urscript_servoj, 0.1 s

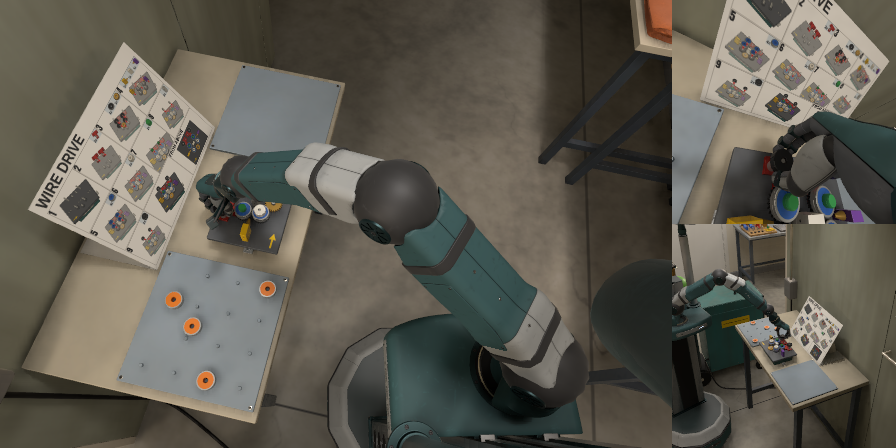R joints -55 51 84 15 7, 421 544 949, -13 -5 -99, 65 75 -13, 20, tips 9 30 123, 25 64 125, 7 66 125. Torso joints 728. Base. Camera 13 329 1827, 39 -5 -92, -1 -100 5
servoj([-0.9546, 0.8925, 1.4719, 0.2550, 0.1271])
rq_move(201)
set_thumb([0.009, 0.030, 0.123])
set_index([0.025, 0.064, 0.125])
set_middle([0.007, 0.066, 0.125])
set_torso([0.728])
set_base([0.000, 0.000, 0.0000])

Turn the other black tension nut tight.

servoj([-0.9438, 0.8776, 1.5001, 0.2247, 0.2718])
rq_move(243)
set_thumb([0.023, 0.058, 0.111])
set_index([0.021, 0.047, 0.119])
set_middle([0.006, 0.052, 0.119])
